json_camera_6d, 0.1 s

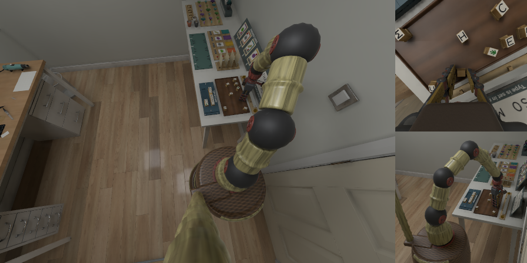R 343 -264 1000, 0 36 93, 34 -88 34, 31. Base. Camera 869, 0 -37 -93
{"arm": {"position": [0.343, -0.264, 1.000], "rotation": [-0.942, -0.313, 0.123, 0.336, -0.878, 0.339], "gripper": 0.031}, "base": [0.000, 0.000, 0.000]}

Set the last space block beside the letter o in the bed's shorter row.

{"arm": {"position": [0.343, -0.264, 1.000], "rotation": [-0.942, -0.313, 0.123, 0.336, -0.879, 0.338], "gripper": 0.016}, "base": [0.000, 0.000, 0.000]}
